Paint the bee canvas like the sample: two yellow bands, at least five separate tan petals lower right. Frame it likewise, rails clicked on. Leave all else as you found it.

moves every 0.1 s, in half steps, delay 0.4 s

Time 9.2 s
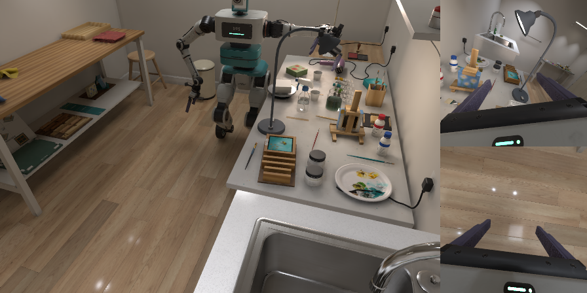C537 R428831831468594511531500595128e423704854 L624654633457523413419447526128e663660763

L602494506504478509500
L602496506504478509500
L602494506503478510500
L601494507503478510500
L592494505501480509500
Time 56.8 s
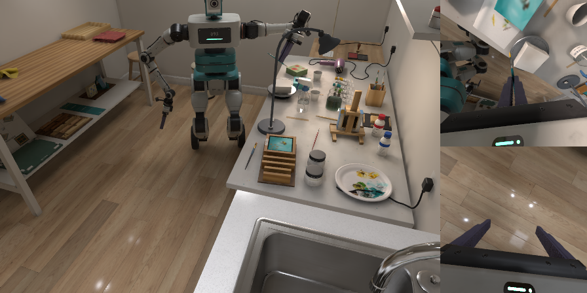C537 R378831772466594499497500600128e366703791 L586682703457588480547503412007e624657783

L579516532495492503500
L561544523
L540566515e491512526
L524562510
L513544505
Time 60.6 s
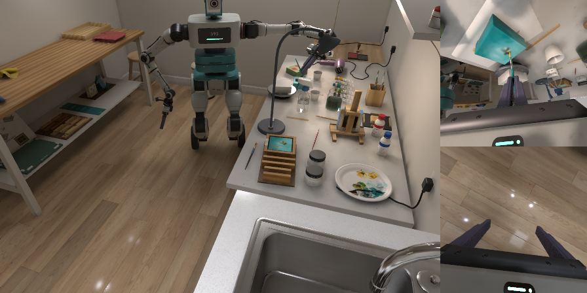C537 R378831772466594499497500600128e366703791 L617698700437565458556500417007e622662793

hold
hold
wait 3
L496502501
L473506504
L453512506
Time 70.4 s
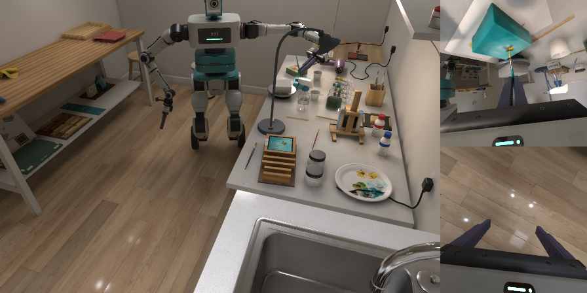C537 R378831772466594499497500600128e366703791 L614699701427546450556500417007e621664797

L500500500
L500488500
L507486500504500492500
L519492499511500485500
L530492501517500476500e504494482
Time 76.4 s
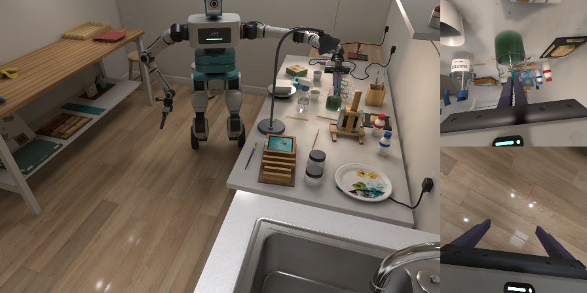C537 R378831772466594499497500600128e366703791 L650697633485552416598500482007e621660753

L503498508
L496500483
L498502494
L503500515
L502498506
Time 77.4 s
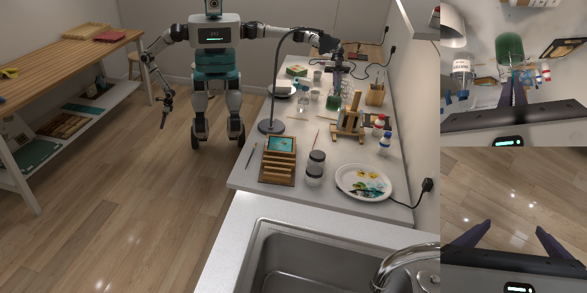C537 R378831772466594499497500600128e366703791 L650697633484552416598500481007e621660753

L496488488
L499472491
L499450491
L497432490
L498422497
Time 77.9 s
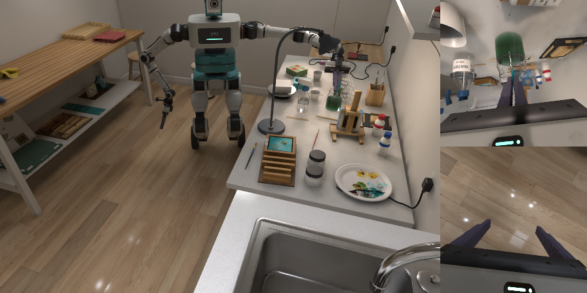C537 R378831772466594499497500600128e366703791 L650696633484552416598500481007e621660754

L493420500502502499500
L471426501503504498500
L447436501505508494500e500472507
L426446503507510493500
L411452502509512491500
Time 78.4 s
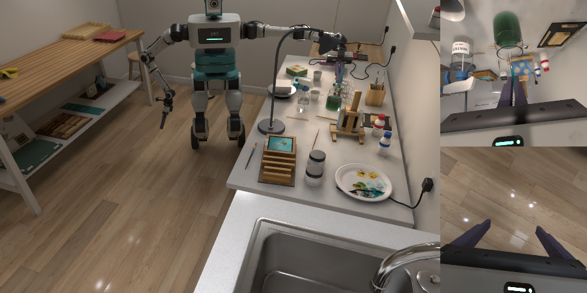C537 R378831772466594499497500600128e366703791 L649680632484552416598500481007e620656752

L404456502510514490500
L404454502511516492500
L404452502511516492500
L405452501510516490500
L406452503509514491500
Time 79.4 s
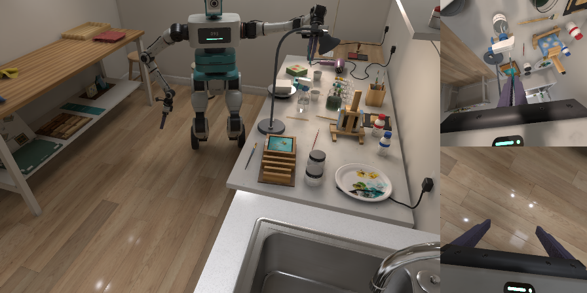C537 R378831772466594499497500600128e366703791 L602650634476568431590490458007e616642745

L405486511510522490500
L401510516512524489500
L399526520513526491500
L400532522511528492500
L400534522511530492500
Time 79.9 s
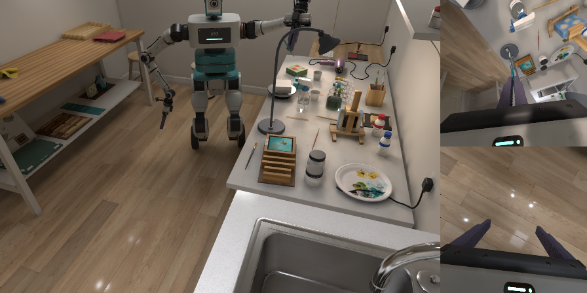C537 R378831772466594499497500600128e366703791 L579639636471575441582488444007e609632737

L398532526511530492500
L398530526511530492500
L398528526513530493500e458486466
L399526528513532493500
L400524529511532495500
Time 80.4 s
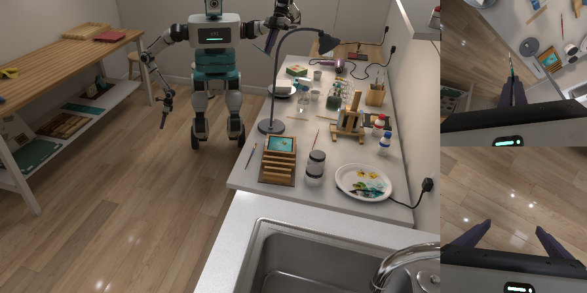C537 R378831772466594499497500600128e366703791 L548648642465585460561488422007e600629727

L399522530510532497500
L398520529512532499500
L399518530512534499500
L397518532510534500500
L400514532510532500500
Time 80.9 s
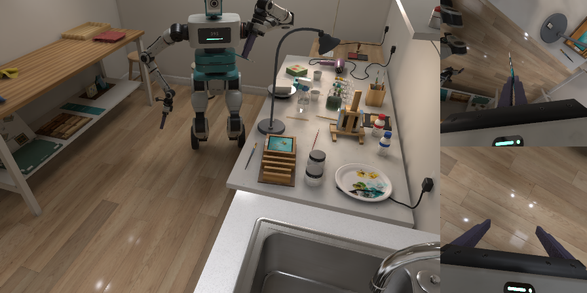C537 R378831772466594499497500600128e366703791 L523654649462590479538494408007e590627719

L406510530508532501500
L426508523507524503500
L452506515507516503500
L477502506
hold
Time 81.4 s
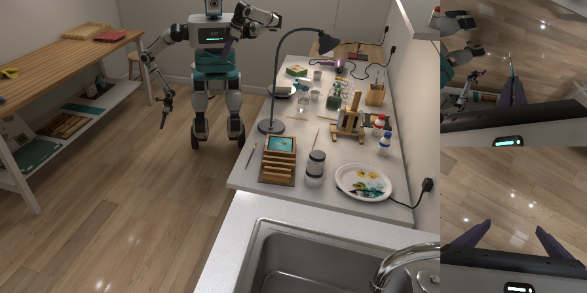C537 R378831772466594499497500600128e366703791 L495659658460592501507504400007e571627709

hold
hold
L500500500
B503500499
B508500497
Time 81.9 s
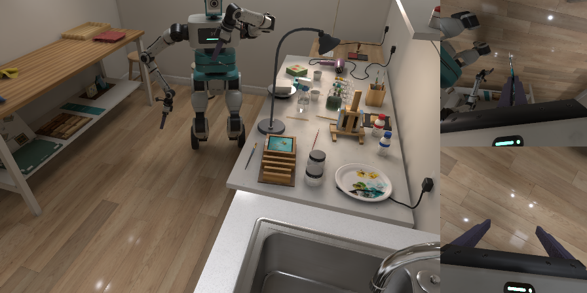C537 R378831772466594499497500600128e366703791 L486660661459591508497508400007e561628706

B514500495
B519500493
B525500491
B530500489
B535499488
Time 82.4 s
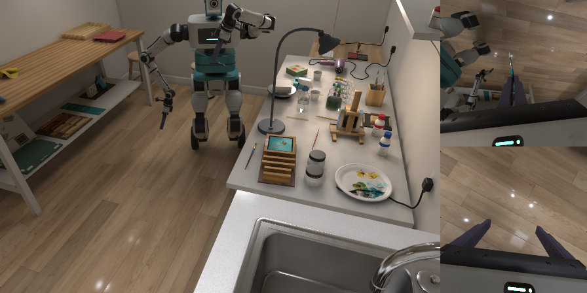C537 R378831769466594499497500600128e366703789 L485660658459591508496507400007e561628702

B540499486
B544499484
B549500482
B553499481
B556499480
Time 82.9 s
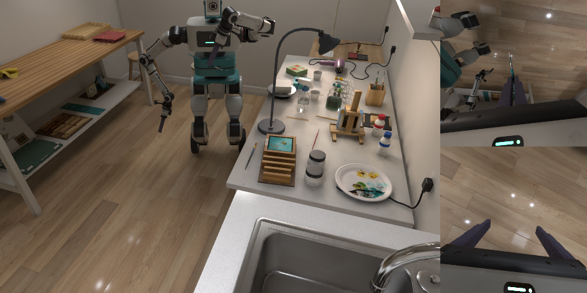C537 R378831757466594500502500600128e366703776 L480660640459591510492507401007e557628681

L497500500500502500500 B560499479
B563499477
B566498476
B568498476
B569499475
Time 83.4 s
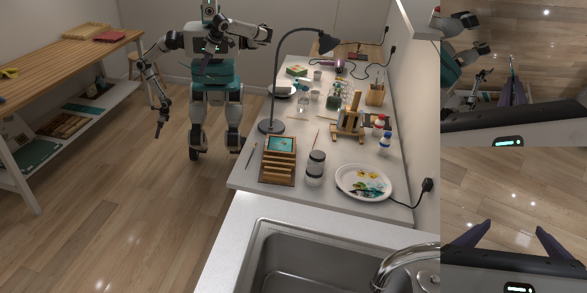C537 R376831737466594503508500600128e366703760 L470660615460591513485507401007e551628654

B571499474
B572498474
B573498474
B573498474
B573498474
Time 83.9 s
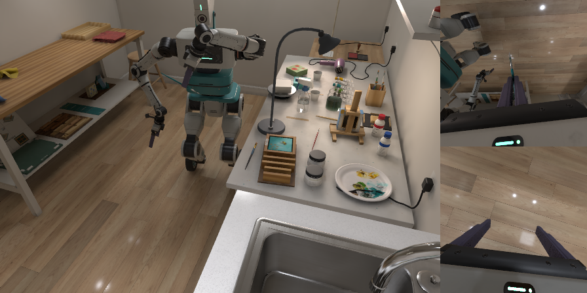C537 R371830711466594506518500598128e363703735 L453660580462591517475507403007e537628612

B572498474
B571499474
B569499475
B568498476
B565498477
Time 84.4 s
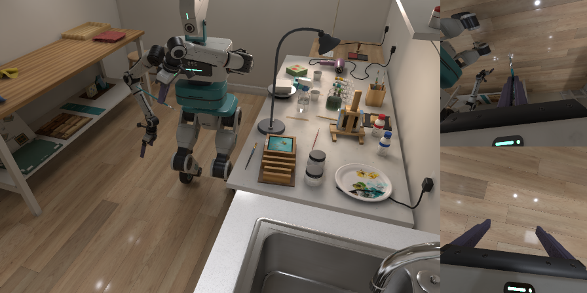C537 R363831682467594509527500596128e358703707 L431660544464591521465507406007e518628568

B562499478
B559499479
B556499480
L500500500 B552499481
B548499482
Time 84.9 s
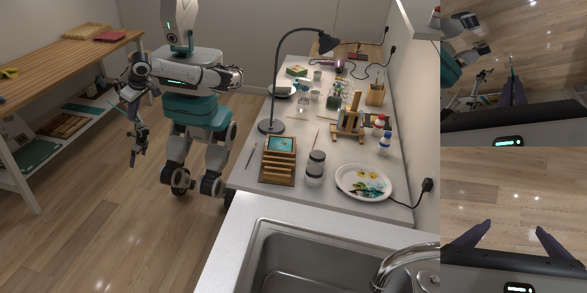C537 R353831657468594512536500593128e350703682 L408660512466591524457508410007e496628528

B544499484
B539500486
B534500488
B529500490
B524500491
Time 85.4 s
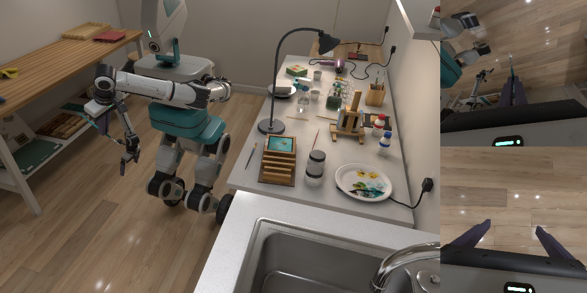C537 R343831638469594515543500590128e342703662 L388660490468591527450508414007e477628498

B518500493
B512500495
B507500498
hold
hold
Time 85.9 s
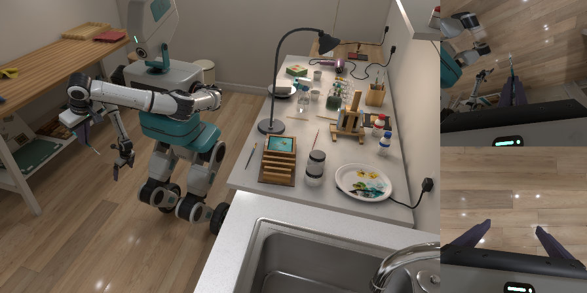C537 R337831627470594516547500588128e336703650 L375660477469591528447508416007e462628479

hold
hold
hold
hold
Le495514496
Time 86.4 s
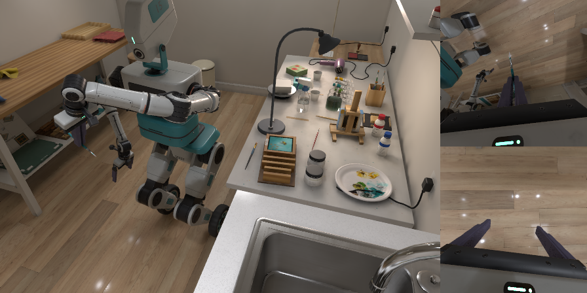C537 R336831626470594516547500588128e336703649 L374660476469591528446507416007e461628477

Le490526493
Le487530492
Le487528495
L509502499498500501500
L525500494494498502500e530516486
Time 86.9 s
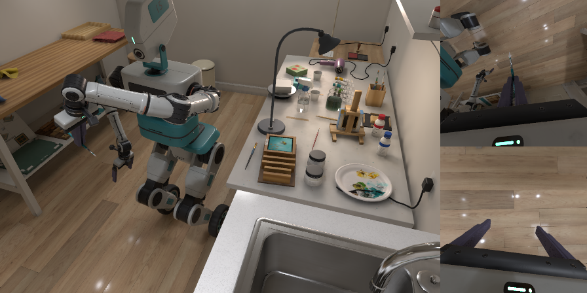C537 R336831626470594516547500588128e336703649 L374660476469591528446507416007e461629477

L552498490489496505500
L578500486483496507500
L596502483481494508500
L604502480480494510500
L604500480480494510500
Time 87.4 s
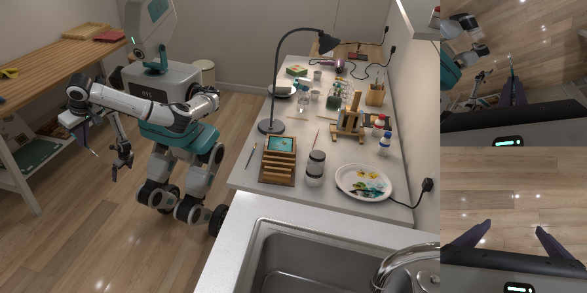C537 R336830626470594516547500588128e336703649 L378660475467591524447504415007e462635474

L602500481479494508500
L602500481479494508500
L604500480480494507500
L604498480480494507500
L602498481479494508500
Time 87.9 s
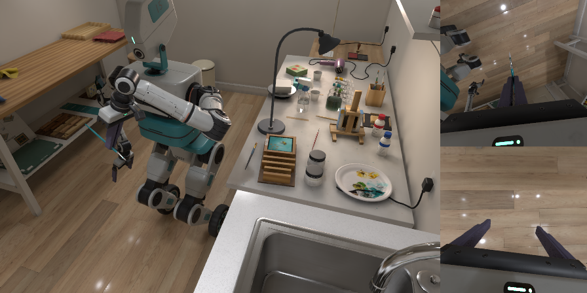C537 R336831626470594516547500588128e336703648 L404660470457590504454482413007e492640470

L602500481479494508500
L604500480477494506500
L604498480479494508500
L605498482479494508500
L605496482477492506500
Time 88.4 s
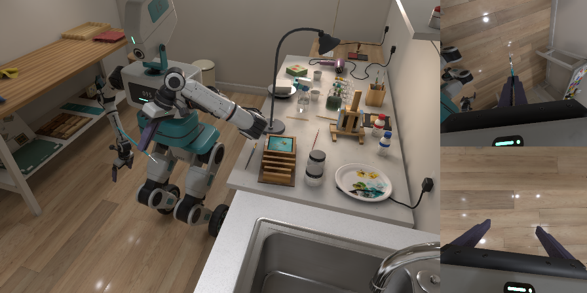C537 R336831626470594516547500588128e336703649 L433660464450585482461460417007e523647479

L604496480477492506500
L605498482481492508500
L606498483486488508500e544520623
L607498485493482510500e522524603
L608500489505476514500e513522584
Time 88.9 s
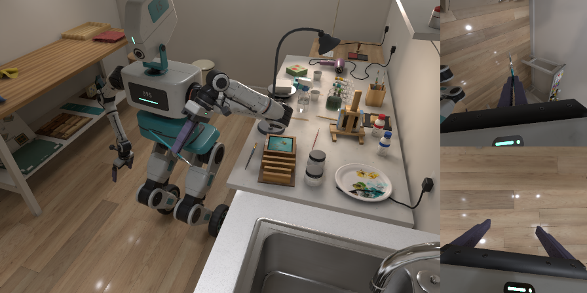C537 R336831626470594516547500588128e336703649 L461659459446575461470440426007e551654505

L609502494513470515500e506514567
L608504497518466514500e502506555
L608504497519466516500e501508546
L607504495520466518500
L609504494520466518500
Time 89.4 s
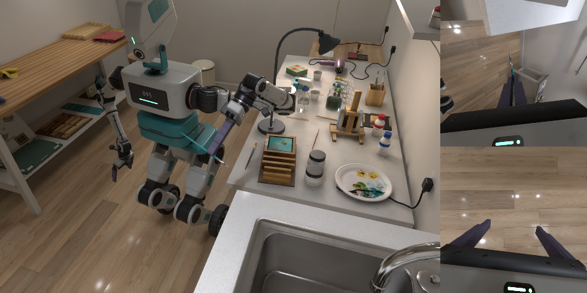C537 R336830626470594516547500588128e335703649 L491659455446566449489434426007e561659537

L608502497517466517500
L606504498516466518500e498498518
L606508498514466517500e499496516
L606514501512468513500e499498516
L605524506510470510500e497512517
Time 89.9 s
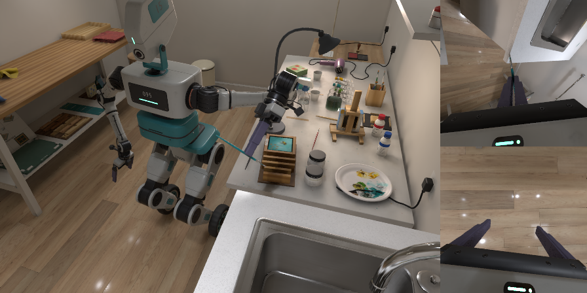C537 R336831626470594516547500588128e335703649 L524659454452567444528451418007e561660551

L603532510505470507500e496516522
L603538513503470505500e495512528
L602538516502472506500e494512529
L601538514502472506500e495510521
L603538513502472506500e497510512
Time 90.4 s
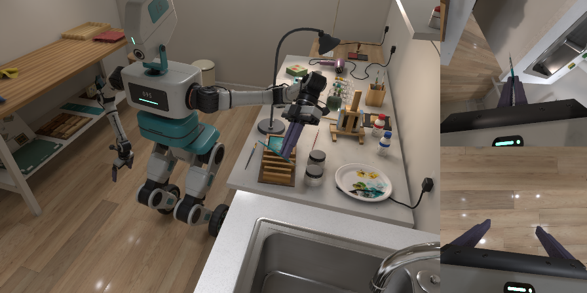C537 R336830626470594516547500588128e335703649 L550664455459567438555464424007e561661554

L601538514501472504500e497510510
L602538516499472506500
L602538516499472508500
L604536514499472508500
L604536514497472507500
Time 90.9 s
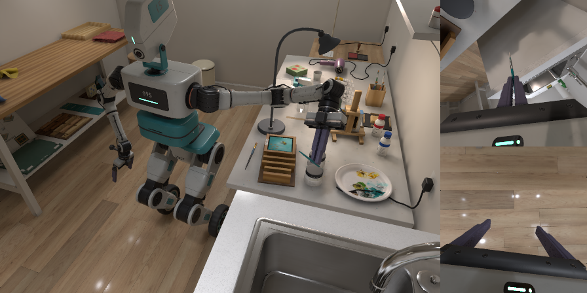C537 R336831626470594516547500588128e336703648 L578674458472566431575470441007e560665560

L600538517497474507500
L594542521499478506500
L585544526500484503500
L573542529
L563540529
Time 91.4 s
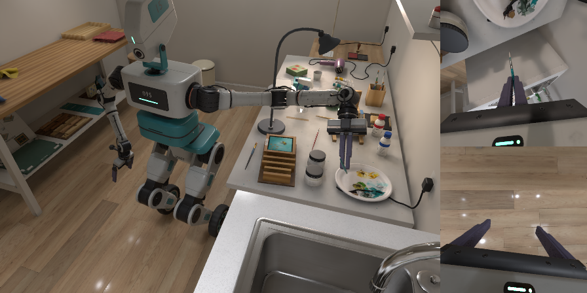C537 R336831626470594516547500588128e336703648 L606685463486563424590475463007e560666559

L545530522
L530518515
L520514510e496466432
L507514503e496480453
L501508502e497494482
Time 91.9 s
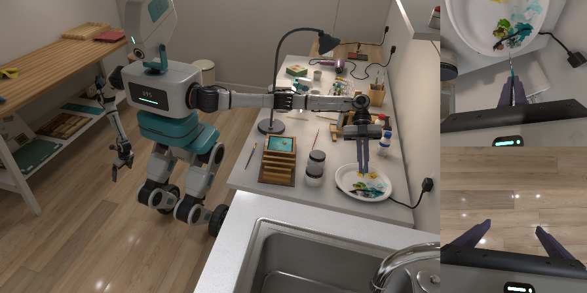C537 R336831626470594516547500588128e336703648 L627696471491562422593478471007e561663547

L500502500500500500500e499498496
L500500500
hold
hold
hold
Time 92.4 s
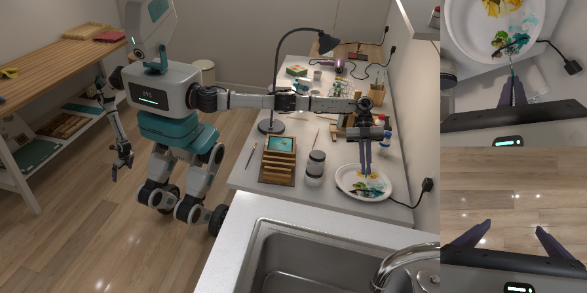C537 R336831626470594516547500588128e336703649 L630699472492563422593477472007e561657534

hold
L502498496500496503500e505518531
L500500490500490507500e502544558
Re500500500 L494506482498482511500e499560567
L491508474496476515500
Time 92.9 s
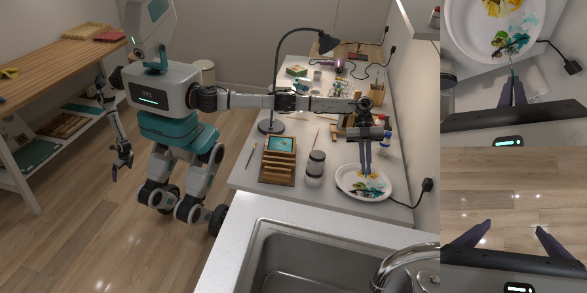C537 R336831626470594516547500588128e336703648 L630699472492563422593477472007e561657534

L489512471494474516500
L489514471494474519500
L489512471494474519500
L491514474496478515500
L493518483497486510500
